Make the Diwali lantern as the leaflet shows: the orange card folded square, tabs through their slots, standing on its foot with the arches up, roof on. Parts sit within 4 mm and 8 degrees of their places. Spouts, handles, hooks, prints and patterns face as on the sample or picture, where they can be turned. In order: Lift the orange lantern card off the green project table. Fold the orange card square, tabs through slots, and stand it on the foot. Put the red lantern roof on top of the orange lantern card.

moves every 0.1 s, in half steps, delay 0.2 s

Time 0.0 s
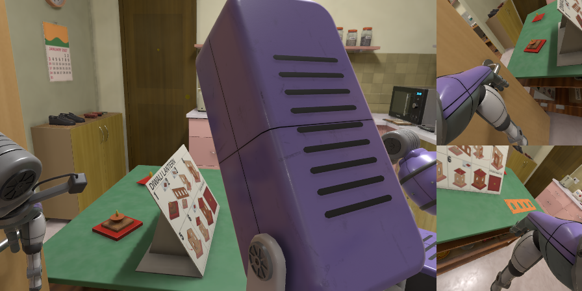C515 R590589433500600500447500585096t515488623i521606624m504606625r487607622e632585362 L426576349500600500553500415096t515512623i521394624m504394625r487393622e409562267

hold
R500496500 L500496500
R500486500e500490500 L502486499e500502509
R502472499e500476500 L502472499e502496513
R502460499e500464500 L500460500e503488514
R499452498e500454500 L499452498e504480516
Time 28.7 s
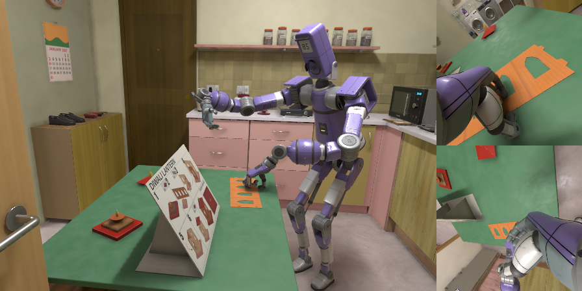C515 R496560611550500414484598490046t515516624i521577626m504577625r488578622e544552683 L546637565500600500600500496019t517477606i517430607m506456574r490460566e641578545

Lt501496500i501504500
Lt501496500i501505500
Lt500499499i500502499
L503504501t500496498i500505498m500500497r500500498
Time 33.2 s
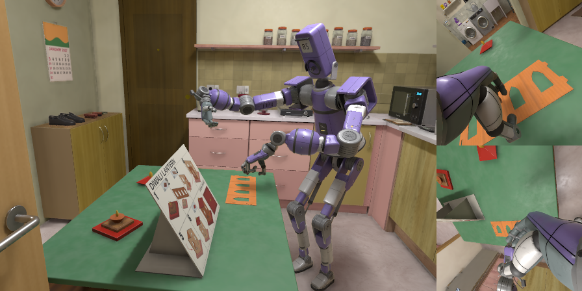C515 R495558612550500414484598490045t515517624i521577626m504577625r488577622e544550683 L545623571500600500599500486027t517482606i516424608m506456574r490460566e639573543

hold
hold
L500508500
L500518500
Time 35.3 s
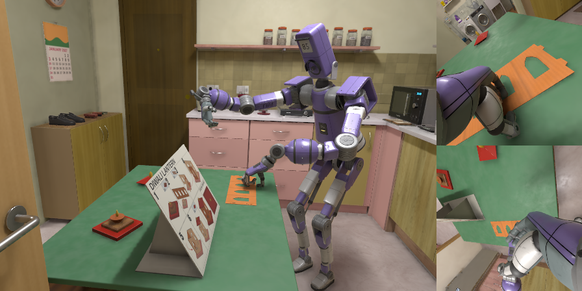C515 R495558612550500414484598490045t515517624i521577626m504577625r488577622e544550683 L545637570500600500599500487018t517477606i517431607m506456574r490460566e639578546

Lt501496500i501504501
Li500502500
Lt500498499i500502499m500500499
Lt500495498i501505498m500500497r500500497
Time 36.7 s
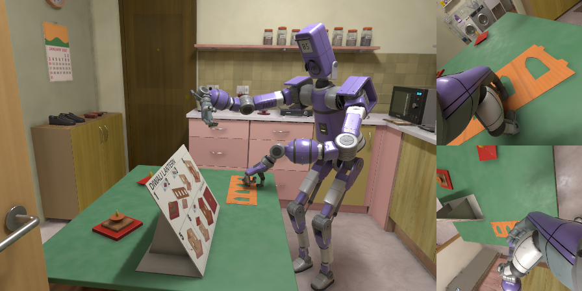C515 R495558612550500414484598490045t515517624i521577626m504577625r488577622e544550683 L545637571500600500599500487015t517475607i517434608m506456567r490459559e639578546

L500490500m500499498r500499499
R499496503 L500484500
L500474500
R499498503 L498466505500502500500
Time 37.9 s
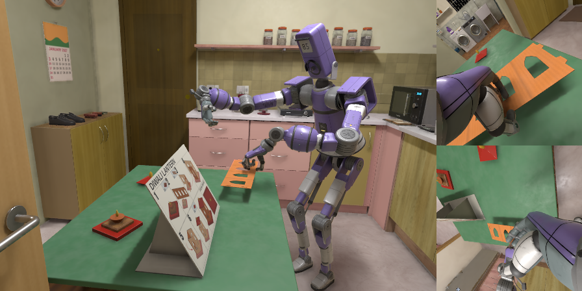C515 R495556612550500414484598490045t515517624i521577626m504577625r488577622e544549683 L544616576500600499597500474015t517475607i517434608m506455563r490458556e636570542

R499498503 L500422536500528500500
L500418536500528500500
R501498502 L502418535498528501500
R501498502 L504420534498530501500
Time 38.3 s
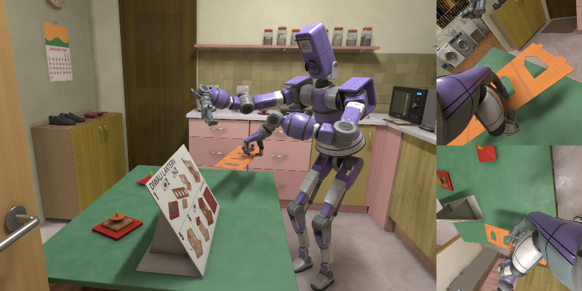C515 R495556613550500413484598491045t515517624i521577626m504577625r488577622e544549683 L543599584499600499590500456015t517475607i517434608m506455563r490458556e631562541

L506422533500532500500
R498496501 L507424532500532500500i502510496m500500499r500499499
L508424534500532500500
R501498502 L511428530500532500500
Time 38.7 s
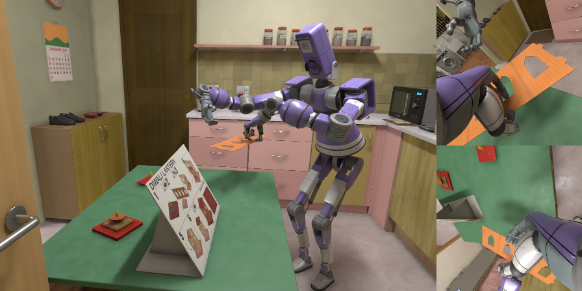C515 R495556613550500413484598491045t515517624i521577626m504577625r488577622e544549684 L544583591498600498578500438015t517475607i517434608m506455563r490458556e625554542

R501498502 L510432529500530500500
L510444524498526501500e478462509
R500498500 L510452520498522501500
R501498502 L510464515500516500500
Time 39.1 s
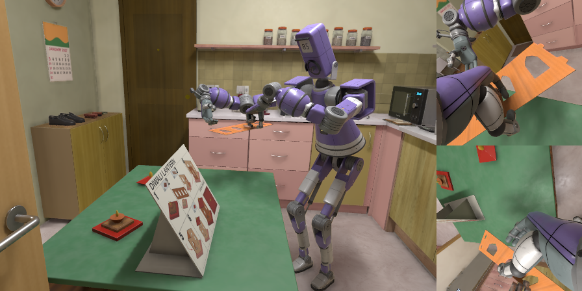C515 R495555613550500413484598491045t515517624i521577626m504577625r488577622e543549684 L546566598497600498560500420015t517475607i518434609m506455562r490457556e619545545

L505472511500512500500
L504484507499508498500
L502492504
L501496502500502500500
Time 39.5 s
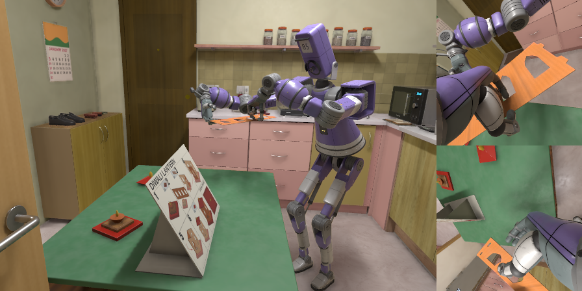C515 R495555614550500413484598491045t515517624i521577626m504577625r488577622e543549684 L548559601496600498551500414015t517475607i518434609m506455562r490457556e616541546

hold
R500500500
hold
R503502496501500497500t500505500i500494500m500495500r500495500
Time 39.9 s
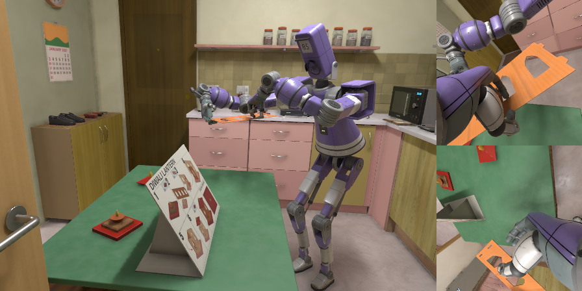C515 R495555614550500413484598491045t515517624i521577626m504577625r488577622e543549684 L548558601497600498549500413015t517475607i518434609m506455562r490457556e616541546

R507508487502500495500
R513514478503500492500i500494500m500495500r500495500
R519518470503502489500t500504500i500494500m500495500r500495500
R520514469503502492500i500494500m500495500r500495500
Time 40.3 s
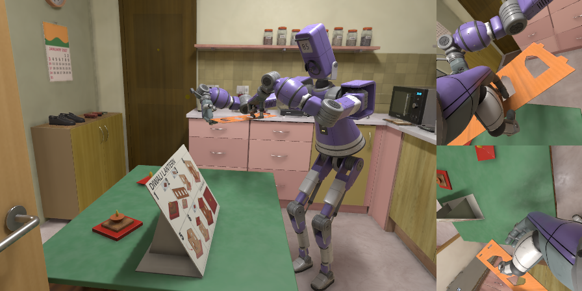C515 R496556611550499413487599492035t515521624i521571626m504572625r488572622e544550683 L548558601497600498549500413015t517475607i518434609m506455562r490457556e616541546

R519508470t500504500i500494500m500495500r500495500
R514502475t500504500i500494500m500495500r500495500
R510500479t500504500i500494500m500495500r500495500
R505500488t500504500i500494500m500495500r500495500
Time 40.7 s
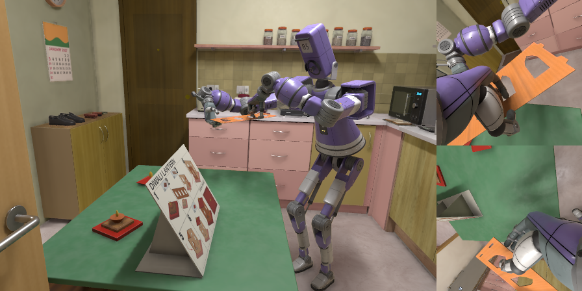C515 R500558605549499413491599493024t515525624i521563626m504566625r488566622e544553681 L548558601497600498549500413015t517475607i518434609m506455562r490457556e616541546

Rt500504500i500494500m500495500r500495500
Rt500504500i500493500m500495500r500494500
R500500500t500504500i500493499m500495500r500494500
Rt500505500m500495500r500494500
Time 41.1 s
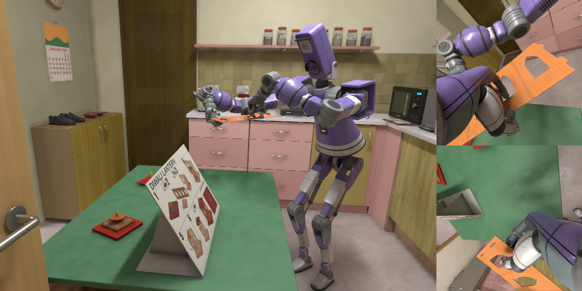C515 R500558604549499413491599493014t515529624i521557626m504560625r488560622e545553680 L548558601497600498549500413015t517475607i518434609m506455562r490457556e616541546

Rt500505500m500495500r500494500
Rt500505500i500499500m500495500
Rt500505500m500496500
Rt500505500
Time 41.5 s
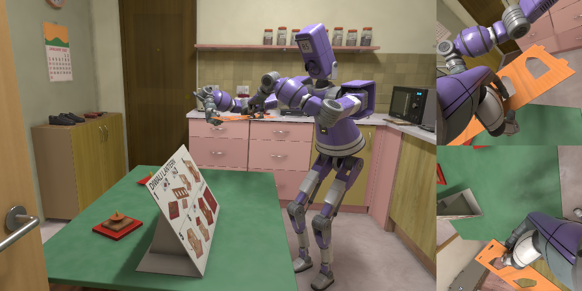C515 R500558604549499413491599493003t515535624i521551625m504554625r488553622e545553680 L548558601497600498549500413015t517475607i518434609m506455562r490457556e616541546

Rt500509497i499494498m500498499r500495500
Rt502518492i499488495m500496497
Rt503526487i498483491m501493495
Rt503525488r501495497
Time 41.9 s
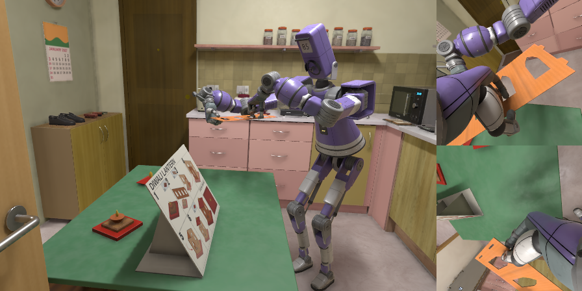C515 R500558604549499413491599493000t515538624i521551626m504551625r487549622e545553680 L548558601497600498549500413015t517475607i518434609m506455562r490457556e616541546

R500500500t503526488i497483492m500494497r501495497
Rt502526488i496484493
Rr501496498
Ri498483492
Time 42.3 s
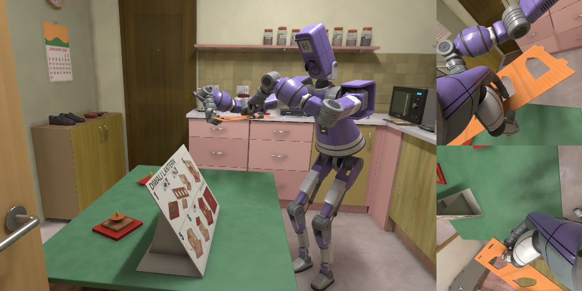C515 R501558604549499413491599493000t516539624i521550625m504549624r487547622e545554680 L548558601497600498549500413015t517474607i518434609m506455562r490457556e616541546

hold
Lt499495498i501508496
Lt500498500i501503499
L500498500t500501500i500499500
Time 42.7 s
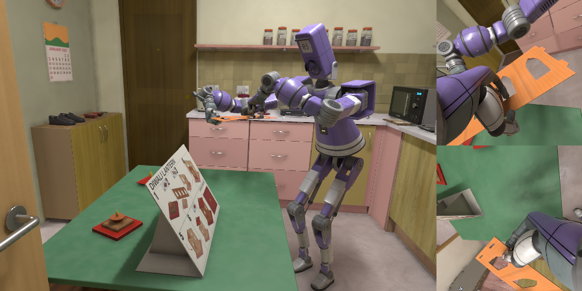C515 R500558604549499413491599493000t515539624i520551625m503549624r488547621e545553681 L548558601497600498549500413015t517474607i518434609m506455562r490457556e616541546

Lt500502500i500498500
L500496500t500503500i500497500
L500496500t500503500i500497500
L500492500t499505500i499494500m500501502r500501502
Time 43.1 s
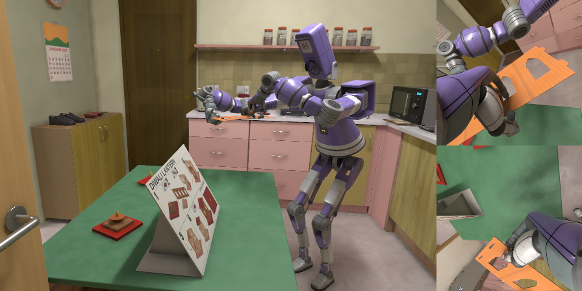C515 R500558604549499413491599493000t515539624i520551625m503549624r488547621e545554681 L548558601497600498550500413018t517476607i518432609m506455562r490457556e616541546

L500488500i499494499m500501506r500501505
Ri499482491m501496498r500498499 L501482502m500501508r500501505
L501472502t500501499i499498499m500501507r500501505
L501464502m500500505r500501505
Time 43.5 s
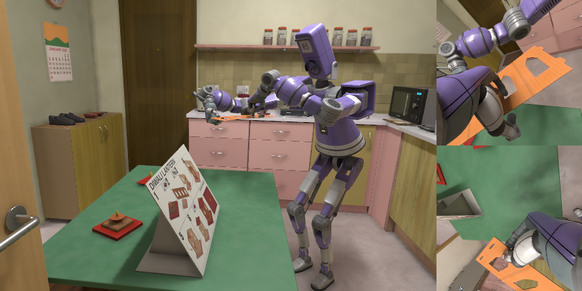C515 R500558604549499413491599493000t515539624i520551625m503549624r488547621e545554681 L548556601497600498549500413025t516481607i517426608m506456566r490458559e616540546

L500468500m500500504r500501504
L500478500r500501503
L500488500
hold
